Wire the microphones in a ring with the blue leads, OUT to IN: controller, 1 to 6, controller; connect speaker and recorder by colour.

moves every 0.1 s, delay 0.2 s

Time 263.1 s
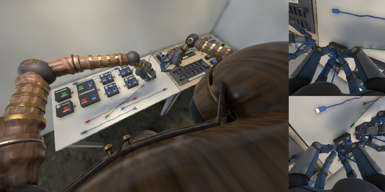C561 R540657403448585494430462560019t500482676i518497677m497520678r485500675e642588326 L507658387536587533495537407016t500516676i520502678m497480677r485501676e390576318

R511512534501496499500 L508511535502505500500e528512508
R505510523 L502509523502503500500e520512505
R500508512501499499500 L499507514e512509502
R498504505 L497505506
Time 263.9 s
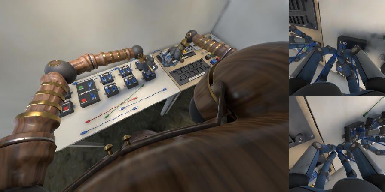C561 R548666425449585490424461553019t500482676i518497677m497520678r485500675e632591340 L515665409541586530484539409016t500516676i520502678m497480677r485501676e406582323

hold
hold
R498498498 L498498498
hold
hold
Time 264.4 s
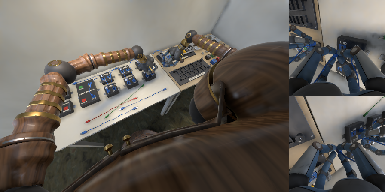C561 R548666425449585490424461553019t500482676i518497677m497520678r485500675e632592340 L515665409540586531484540410016t500516676i520502678m497480677r485501676e406583323

hold
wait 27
L500502498499502499500
L500506498498503499500
L500509498498504499500
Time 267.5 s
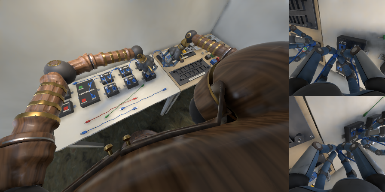C561 R547666425449585490424461553019t500482676i518497677m497520678r485500675e632591340 L514665409540586531484540410016t500516676i520502678m497480677r485501676e406582323

L500509497499505499500
L500507497
L500504498499501500500
L500502499498500503500
